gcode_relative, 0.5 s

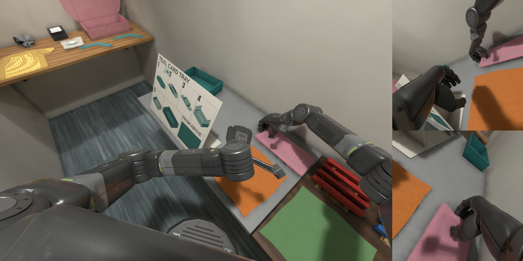R 601 -202 817, -4 -8 -100, 65 75 -8, 33, tips 15 25 123, 21 72 125, 4 73 125, -13 72 122, -27 74 109. L 402 -55 953, 28 4 -96, -95 15 -27, 40, tips 15 -19 124, 21 -74 125, 4 -75 125, -13 -75 121, -27 -76 109. Base. Head 14 52. Camera 68 16 1443, 59 15 -79, 24 -97 0

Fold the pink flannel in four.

T1 G91 G1 X-4.1 Y-4.1 Z-0.4 A-1.4 B1.3 C-0.1 S0.0
T1 M100 (thumb) 3.3 32.3 -11.0
T1 M100 (index) -0.9 -20.3 -4.9
T1 M100 (middle) 0.0 -14.2 -2.9
T1 M100 (ring) 0.0 -7.6 0.0
T1 M100 (little) 0.1 -8.6 0.0
T2 G91 G1 X0.0 Y0.0 Z0.0 A0.0 B0.0 C0.0 S39.6
